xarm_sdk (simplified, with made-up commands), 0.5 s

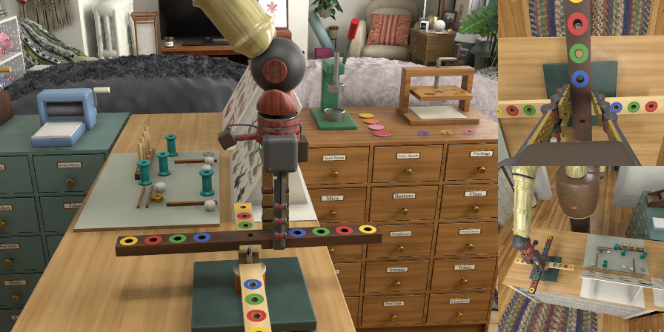R 731 -134 133, 0 0 -100, 3 -100 0, 35. Base. Camera 659 -956 574, 3 93 -37, 100 -4 -1
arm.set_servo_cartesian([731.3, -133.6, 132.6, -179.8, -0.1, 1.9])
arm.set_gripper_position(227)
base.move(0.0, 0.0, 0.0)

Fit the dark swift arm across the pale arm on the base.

arm.set_servo_cartesian([730.5, -132.2, 128.1, -180.0, -0.1, 1.9])
arm.set_gripper_position(145)
base.move(-0.1, 0.0, 0.0)
